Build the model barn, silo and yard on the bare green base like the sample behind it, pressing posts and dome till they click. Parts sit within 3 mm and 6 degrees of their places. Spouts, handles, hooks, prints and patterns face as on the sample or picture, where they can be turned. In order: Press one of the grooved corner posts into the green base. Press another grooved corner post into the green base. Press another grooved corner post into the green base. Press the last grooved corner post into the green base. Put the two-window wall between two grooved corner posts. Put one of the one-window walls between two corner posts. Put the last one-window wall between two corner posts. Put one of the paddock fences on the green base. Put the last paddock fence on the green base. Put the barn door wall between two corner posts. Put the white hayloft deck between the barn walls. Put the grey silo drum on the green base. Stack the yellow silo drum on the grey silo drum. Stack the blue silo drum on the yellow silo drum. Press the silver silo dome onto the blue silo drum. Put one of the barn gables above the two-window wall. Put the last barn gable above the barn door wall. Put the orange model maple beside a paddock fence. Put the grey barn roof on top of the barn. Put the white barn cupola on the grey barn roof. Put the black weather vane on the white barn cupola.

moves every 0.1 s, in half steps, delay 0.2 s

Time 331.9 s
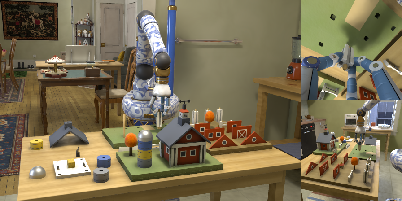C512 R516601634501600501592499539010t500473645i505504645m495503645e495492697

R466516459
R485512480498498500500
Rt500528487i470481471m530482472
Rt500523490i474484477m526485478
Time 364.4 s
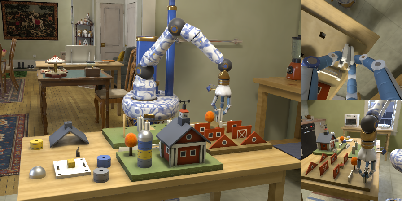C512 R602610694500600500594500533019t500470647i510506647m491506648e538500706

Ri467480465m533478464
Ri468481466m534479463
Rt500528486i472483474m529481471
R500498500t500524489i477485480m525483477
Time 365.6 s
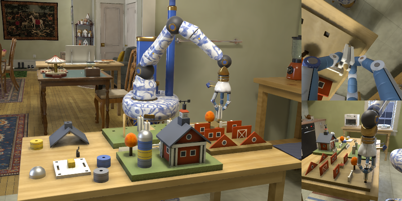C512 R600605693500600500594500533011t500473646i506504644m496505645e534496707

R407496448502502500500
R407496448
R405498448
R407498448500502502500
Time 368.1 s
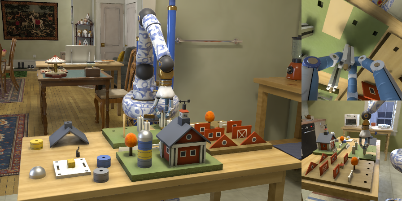C512 R523607650500600501596500528011t500473646i506504644m496505645e498488704

R500510500
hold
Rt500527487i473484476m528481473
Rt500530484i470482471m531480468
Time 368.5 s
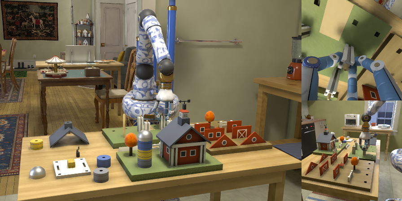C512 R523610650500600500596500528011t500473646i506504644m496505645e498489701

Rt500533481i468480466m534478463
R500510500
R500516500t500533482
R500522500i468481467m533478464
R500528500
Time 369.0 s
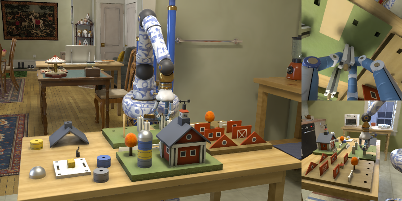C512 R523610650500600500596500528010t500474645i505504644m496505645e498489701

R500526500
hold
Rt500531483
hold
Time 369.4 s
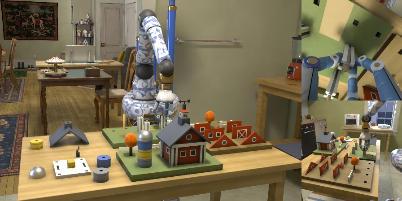C512 R523611650499600499596501528010t500474645i505504643m496505645e499490700

Ri469481468
R500516500
R500508500
R500500500
R500494500
R500494500
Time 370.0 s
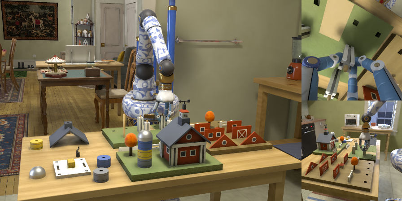C512 R523611650499600500596501528010t500474645i505504643m496505645e499490701

Rt500527487i473483475m529480472
Rt500526488i474484477m528481474
Rt500529485i471482472m531480469
Rt500513494i484490488m518487484
Rt500481499i512506502m489504500
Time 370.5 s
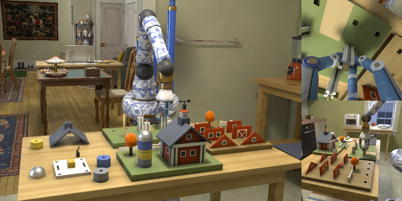C512 R523610650500600500596500528010t500474645i505504644m496505645e498489701

R500496500i512506502
Rt500481498i513507503m487505502
Rt500497500i509505502m485506503
Rt500506502i504502501m491504502
Rt500508502m497502500
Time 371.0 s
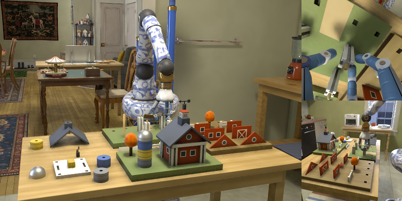C512 R523610650500600500596500528036t500455644i516509646m486508645e498489701

Rt500505502m501500500
hold
hold
hold
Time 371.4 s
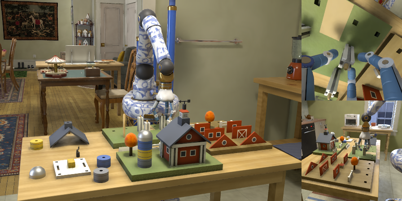C512 R523610650500600500596500528041t500461646i519511647m479512647e498489701

hold
R500484500
R500468500
R500452500
R502448498500502500500
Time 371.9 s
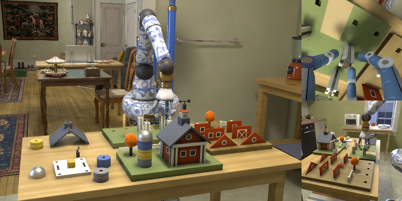C512 R523608650500600500596500528040t500462647i519511647m480512647e498489702

R516450490502512500500
R529458482502524500500
R542476474500532500500
R545490470500536500500
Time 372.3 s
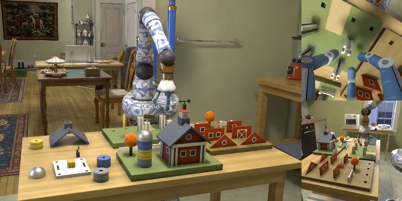C512 R525597649500600500597500523040t500462647i519511647m480512647e498486708

R547500471500538500500
R547504471500538500500
R547504471500538500500
R547506471500536500500
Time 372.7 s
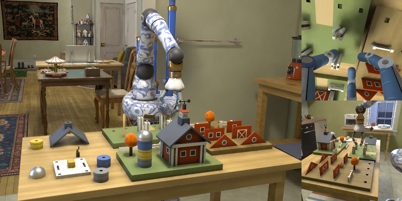C512 R534595643499600501600501497040t500462647i519511647m480512647e502488704

R547508471500538500500
R547508471498538500500
R547508471498538500500
R547508471498536498500
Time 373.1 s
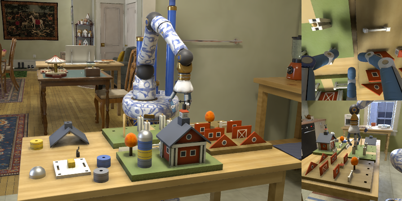C512 R544597637499600501595501470040t500462647i519511647m480512647e508493697

R547508471500536498500
R547508471500536500500
R547508469498538500500
R547508471498538500500
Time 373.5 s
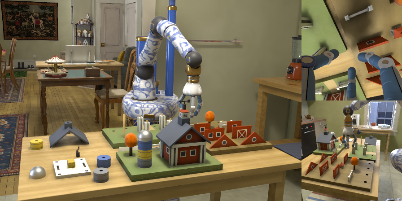C512 R554598630500600502584501446040t500462647i519511647m480512647e514498691

R547508471498538500500
R547508471500536500500
R547508471500536500500
R547508471498536498500
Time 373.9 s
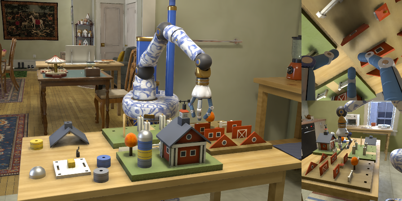C512 R563600624499600501566501425040t500462647i519511647m480512647e522505687

R547510471498538498500
R545510472498536500500
R536514477498528500500
R524516485498518500500
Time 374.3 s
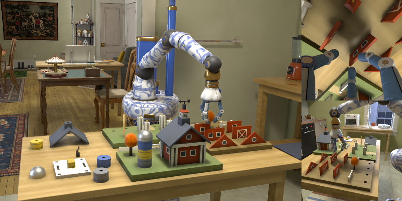C512 R573602618500600501543501410040t500462647i519511647m480512647e530514682

R511512494500510500500
hold
hold
hold
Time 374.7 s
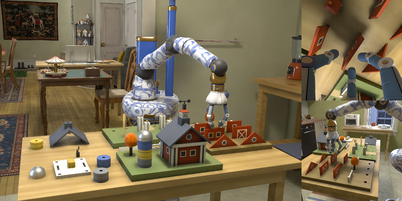C512 R578605615500600501532501405040t500462647i519511647m480512647e534522680

hold
R500514498t500503500
R503526496t500509500
R502536498t500512500
R502534500t500506500m501499500
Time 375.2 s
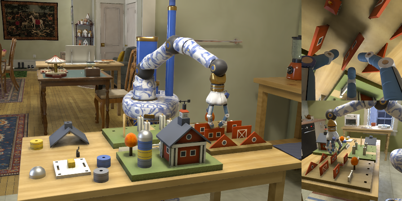C512 R577605615500600501532501405039t500463647i519511647m480512647e534522680

R500522502t500507497i489494495m512493495
R500508500t500502500i501500500m500500499
Rt500504499i496498498m504498498
Rt500512496i489494494m511494494
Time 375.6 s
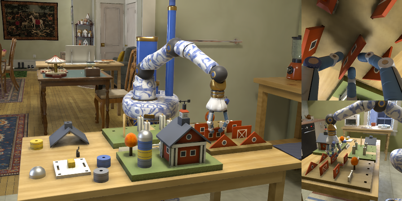C512 R578612615500600501532501405028t500474646i517510646m483510646e535525678

Rt500502501i499499502m501500502
Rt500512503i492495501m508495501
Rt500510503
Rt500510500i496498501m504498501
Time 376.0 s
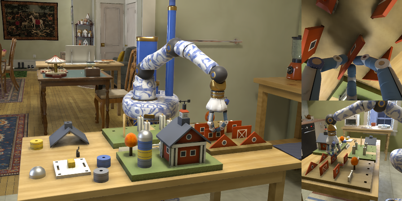C512 R578612614500600501532501405011t500482644i510506642m490506642e535525678

Rt500510498i497498502m502498502
Rt500513495i497496501m503496501
Rt500516493i496493499m504493500
Rt500517491i496490497m505490498
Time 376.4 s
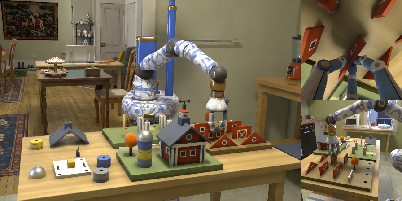C512 R578612614500600501532501405006t500488648i508507647m492507647e535525678

Rt500518488i495487494m505487495
Rt500519486i497486493m504486493
hold
hold
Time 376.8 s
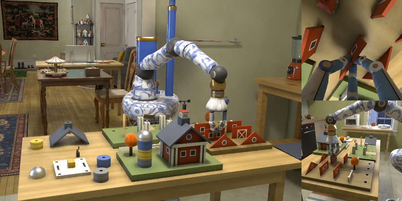C512 R578612614500600501532501405004t500490648i507507649m493507649e535525678

hold
R500496500
R500490500
R500474500
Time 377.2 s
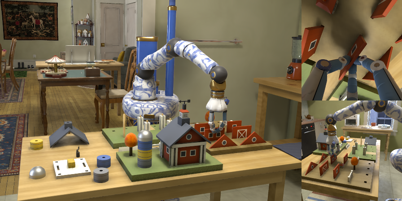C512 R578612614500600501532501405003t500490647i507506647m493506647e535525678

R494460501
R469448504498498500500
R440444507
R416446510
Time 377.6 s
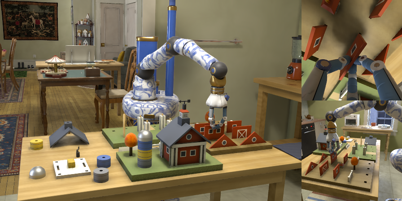C512 R577606615500600501532501405003t500490646i508506647m493506647e535523679

R405450510
R402452510
R401452512
R401454512
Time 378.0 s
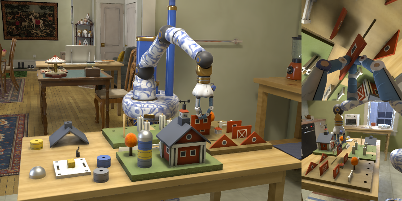C512 R560595617500600500533500406003t500490646i508506647m493506647e525509684

R401454512500498500500
R399458511
R397464511
R395478511
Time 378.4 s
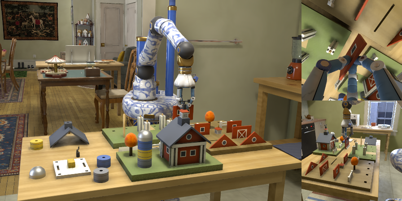C512 R539586619501600499534499406003t500490646i508506647m493506647e513499691

R399494511
R424512509
R457526506
R484520502
